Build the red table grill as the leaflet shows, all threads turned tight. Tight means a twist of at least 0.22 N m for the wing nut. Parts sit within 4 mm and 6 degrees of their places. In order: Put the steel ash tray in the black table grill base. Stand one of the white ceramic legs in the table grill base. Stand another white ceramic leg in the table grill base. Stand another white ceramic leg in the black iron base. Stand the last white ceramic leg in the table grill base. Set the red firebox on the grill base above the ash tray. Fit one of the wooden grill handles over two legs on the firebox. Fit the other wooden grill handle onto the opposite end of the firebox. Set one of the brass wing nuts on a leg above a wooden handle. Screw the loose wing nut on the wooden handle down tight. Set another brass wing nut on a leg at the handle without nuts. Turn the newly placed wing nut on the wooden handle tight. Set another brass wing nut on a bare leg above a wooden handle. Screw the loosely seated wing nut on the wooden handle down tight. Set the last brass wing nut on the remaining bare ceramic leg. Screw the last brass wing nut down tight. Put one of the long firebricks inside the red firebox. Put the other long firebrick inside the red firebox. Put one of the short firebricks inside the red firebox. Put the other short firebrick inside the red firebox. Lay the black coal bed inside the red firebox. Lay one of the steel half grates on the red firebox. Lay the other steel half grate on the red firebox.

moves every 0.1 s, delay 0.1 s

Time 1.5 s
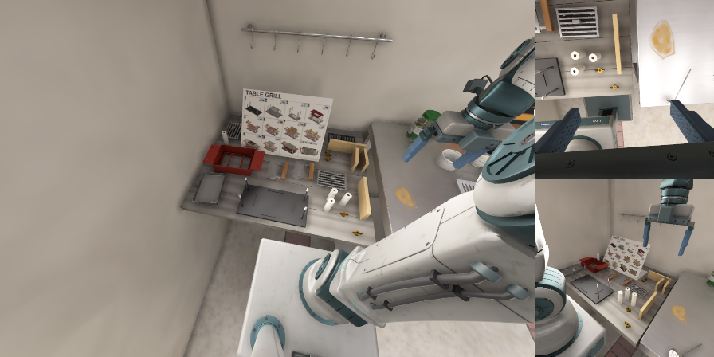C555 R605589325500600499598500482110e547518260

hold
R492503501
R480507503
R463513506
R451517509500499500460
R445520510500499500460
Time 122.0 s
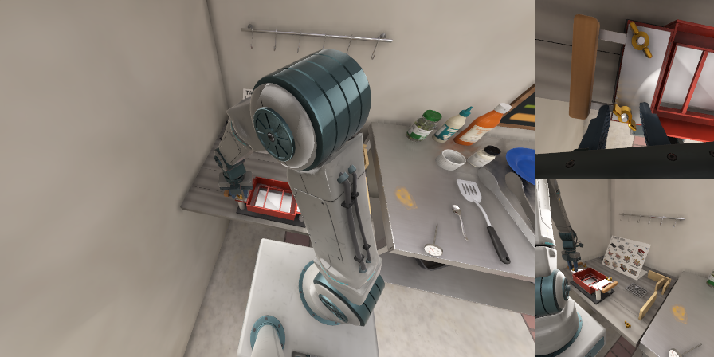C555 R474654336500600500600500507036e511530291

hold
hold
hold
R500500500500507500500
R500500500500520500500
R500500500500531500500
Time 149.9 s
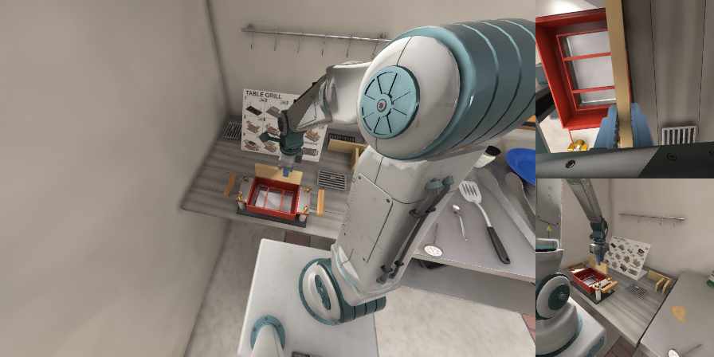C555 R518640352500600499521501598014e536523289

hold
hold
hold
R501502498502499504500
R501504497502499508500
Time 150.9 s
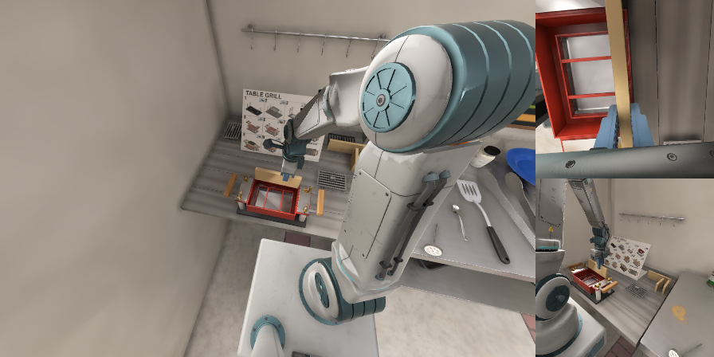C555 R518644351493600502519500598014e538523290

R499505500499500493500
R499509501500500494500
R500512503501500498500
R501512503
R500512501
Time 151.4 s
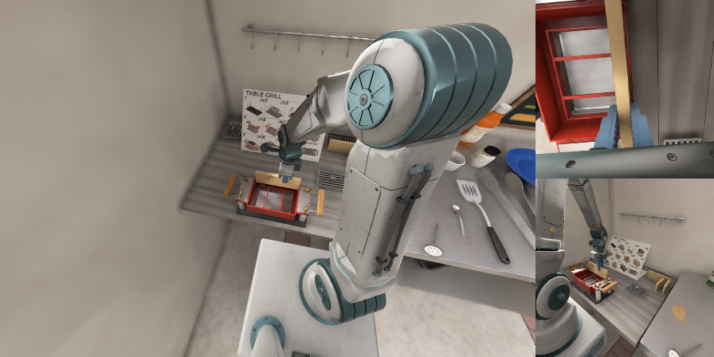C555 R518649351499600502520498598014e535525294

R500512501e493505509
R500512501500500500500
R500510501499500500500
R500508501
R500504501499500501500
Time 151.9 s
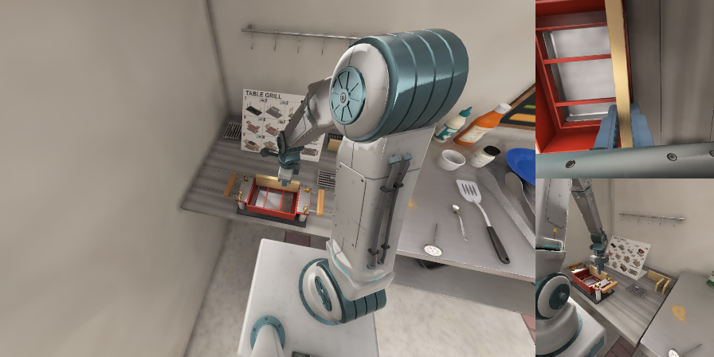C555 R518655351500600501520499598014e533527299

hold
hold
R500499500
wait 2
R500499500500500500500
R500500500500500500512
hold
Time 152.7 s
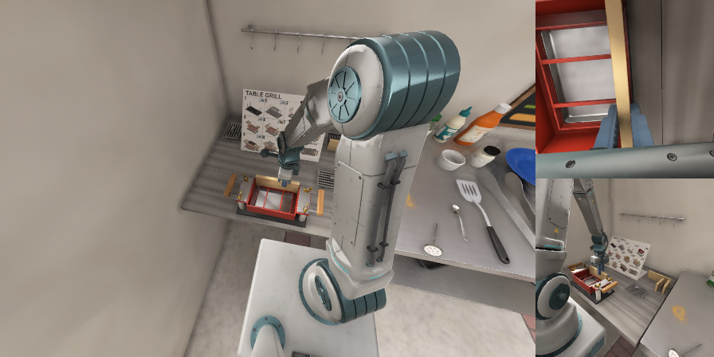C555 R518655352500600500520500598014e533528299

R500501500
hold
hold
hold
R501487500
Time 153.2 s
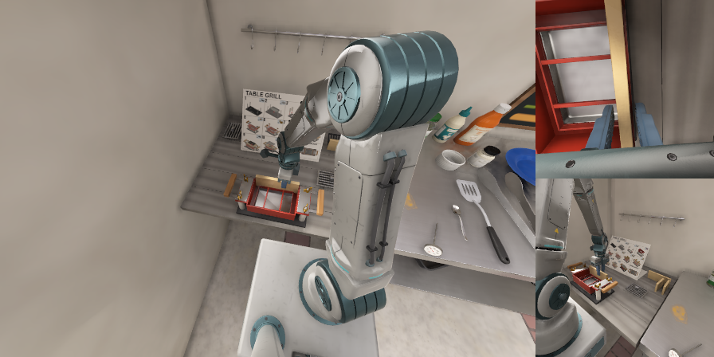C555 R518656352500600500520500598026e533528299

R505475503
R520474514500500499500
R537484526
R548495534499500498500
R550501535
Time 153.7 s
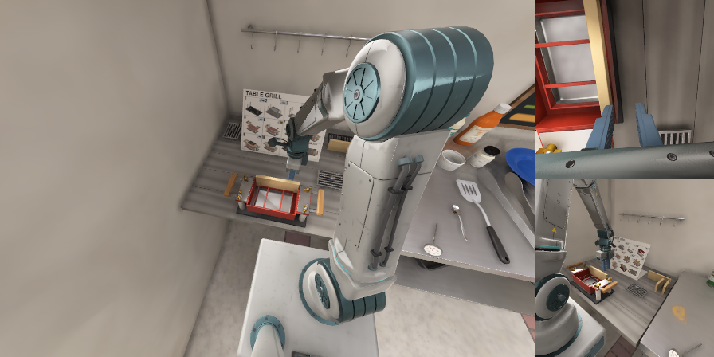C555 R530647360501600500520500598026e538527298

R550505535500501498500
R550506536500501497500
R550507535500501497500
R550507535500501497500
R550507534
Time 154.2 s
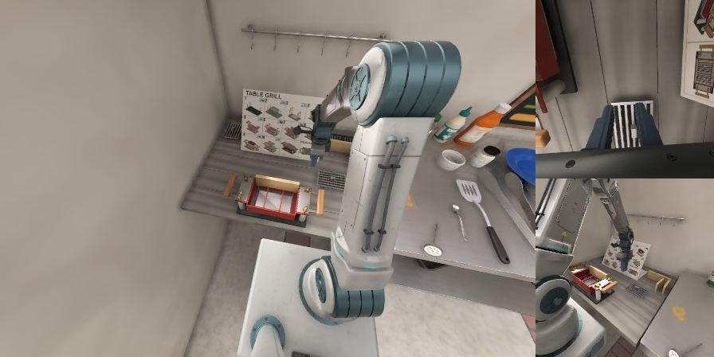C555 R555650378505600499522500598026e545534312

R550507535500500498500
R550507535500500497500
R550507535500501497500
R549507535500501497500e517528527
R550507534500501498500e518531527
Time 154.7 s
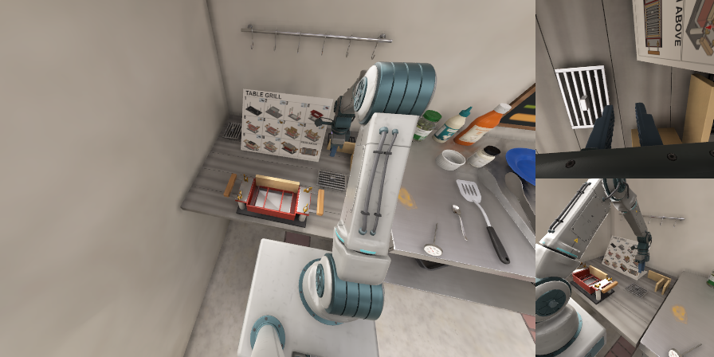C555 R579653396509600498523500597026e555546326

R550507535500501498500e521534526
R550507535500501498500
R549507534500500498500
R547507532500500498500
R538505527500500498500
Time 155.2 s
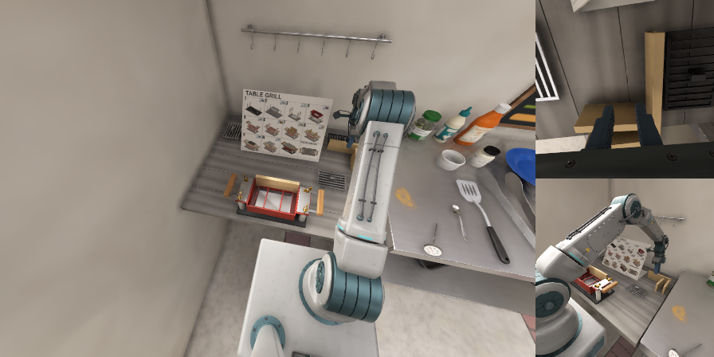C555 R604657413512599496524501597026e567566339

R528504520
R514501511501500499500
hold
hold
hold
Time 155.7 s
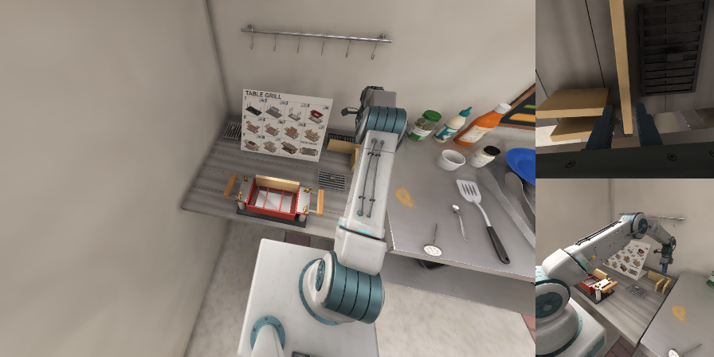C555 R611658418513599497524500597026e571575342

R500500500
R500507500
R500518501
R500525502
R500524502
R500516500
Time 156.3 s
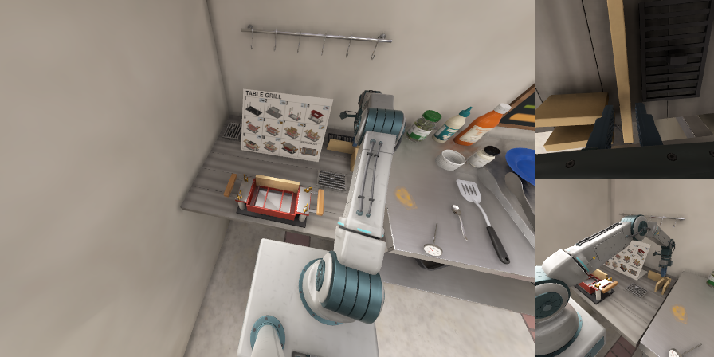C555 R611665419513599497524500597026e572579344

R500508499
hold
hold
hold
R500500500500500500474
